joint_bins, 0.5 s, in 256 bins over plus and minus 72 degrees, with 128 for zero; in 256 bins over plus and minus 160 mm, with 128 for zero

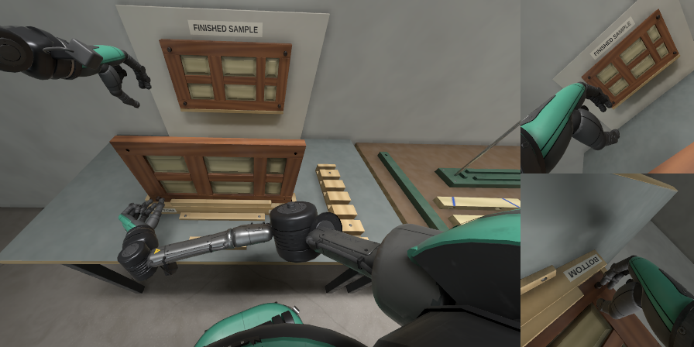R joints 53 -8 -92 72 -23 -68 -15, 513 178 853, 92 -37 -12, 29 86 -41, 25, tips 15 27 125, 24 66 126, 6 66 126, -10 41 65, -21 39 59. L joints 72 43 -46 100 56 -60 20, 626 117 1145, 38 -20 -90, -80 41 -43, 42, tips 15 -18 124, 23 -75 125, 6 -75 125, -10 -40 66, -22 -39 60. Torso joints 270. Base. Head -18 41. Camera 122 -26 1325, 65 -23 -72, -31 -95 3

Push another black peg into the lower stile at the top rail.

124 132 132 142 133 121 127 140 128 117 128 128 139 128 128 139 128 128 128 128 128 128 128 128 128 128 128 128 128 128 111 128 128 128 128 128 128 128 128 128 128 128 128 128 128 128 128 128 128 128 128 128
